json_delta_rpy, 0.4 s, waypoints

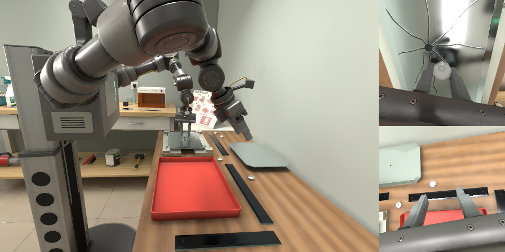R 579 -309 204, 57 0 -82, 0 -100 0, 54. L 482 141 60, 0 0 -100, -94 35 0, 30. Base. Camera 293 -803 366, 21 94 -26, 98 -21 4

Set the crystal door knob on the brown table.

{"right": {"position": {"x": -0.3, "y": 0.0, "z": 0.2}}, "left": {"position": {"x": 0.1, "y": -0.1, "z": 0.9}, "rotation": {"roll": 0.1, "pitch": 0.1, "yaw": 32.7}, "grip": 0.18}}
